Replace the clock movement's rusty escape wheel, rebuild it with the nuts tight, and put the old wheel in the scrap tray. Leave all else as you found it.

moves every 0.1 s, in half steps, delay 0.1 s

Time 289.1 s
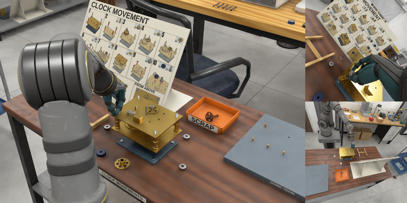C535 R478646450499600499552501585001t514531605i520556605m504533601e471562357

Rt502523490m500497499
Rt502522490
hold
Rt502523490
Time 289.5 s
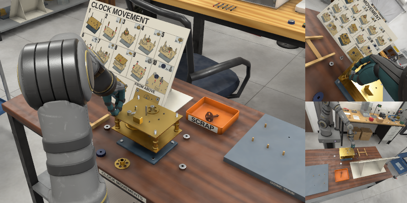C535 R478646450499600499552501586000t514532604i520556605m504532601e471562357

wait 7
R504500505502496499500
hold
hold
hold
R504500505500538500500
R504500505500580500500
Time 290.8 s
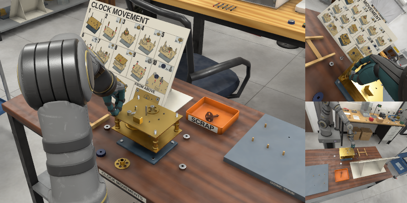C535 R478646450499600500551501586000t514532604i520556604m504532601e471562357

R504500505499612498500
R504498505501614497500
R504498505501582497500t504523490
R504498507501544497500i498492498
